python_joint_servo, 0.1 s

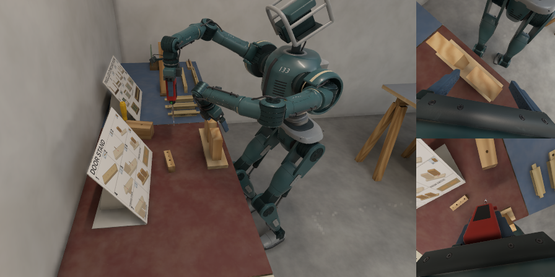R joints 119 23 -116 70 -61 88 -111, 553 -156 299, 0 -1 -100, -49 -87 1, 42. L joints 94 17 -95 84 122 -90 -100, 399 11 191, -45 -13 -88, -26 97 -1, 110. Torso joints 380. Base. Camera 864 913 822, -35 -74 -58, -91 40 3
right.servo_j([2.075, 0.401, -2.017, 1.214, -1.070, 1.537, -1.932])
right.gripper.move(0.042)
left.servo_j([1.636, 0.305, -1.664, 1.458, 2.126, -1.577, -1.746])
left.gripper.move(0.110)
torso.move(0.380)
base.move(0.000, 0.000, 0.000)

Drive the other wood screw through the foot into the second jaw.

right.servo_j([2.077, 0.402, -2.016, 1.216, -1.071, 1.536, -1.932])
right.gripper.move(0.032)
left.servo_j([1.636, 0.303, -1.665, 1.456, 2.126, -1.578, -1.746])
base.move(-0.004, -0.016, 0.124)
